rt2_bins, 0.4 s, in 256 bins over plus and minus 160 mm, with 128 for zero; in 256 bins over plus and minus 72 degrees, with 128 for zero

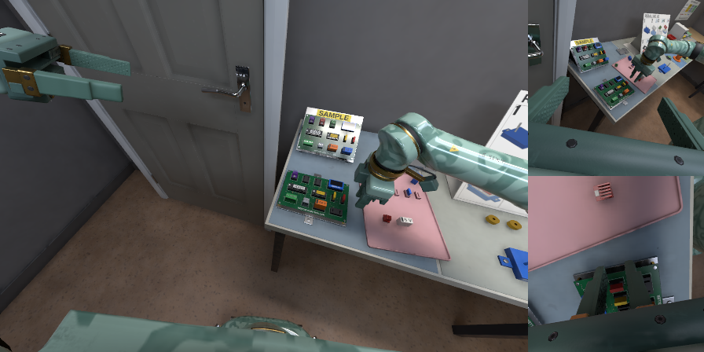R 451 -220 62, 0 0 -100, -97 23 0, 23. L 418 247 373, 38 -85 -37, -87 -46 16, 110. Base. Camera 153 7 514, 61 6 -79, 10 -100 0

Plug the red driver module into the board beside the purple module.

0 110 73 122 128 128 127 202 128 128 128 128 128 128 0 128 128 128
